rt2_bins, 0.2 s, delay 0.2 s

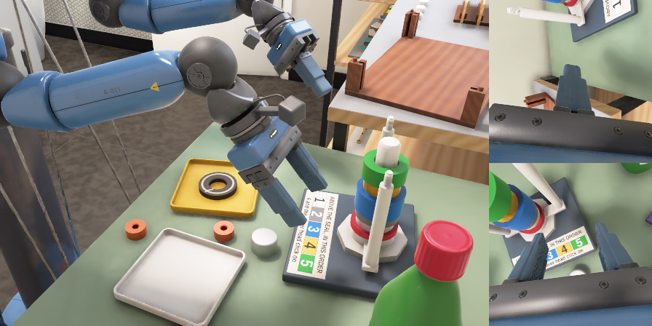R 579 -182 993, 61 -5 -79, -22 -97 -11, 64. L 556 108 1020, 69 -45 -56, -47 30 -83, 0. Base. Camera 644 -693 1418, -23 78 -58, 96 28 -1

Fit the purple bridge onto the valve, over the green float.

0 116 100 116 136 149 108 81 128 128 128 128 128 128 255 128 128 128
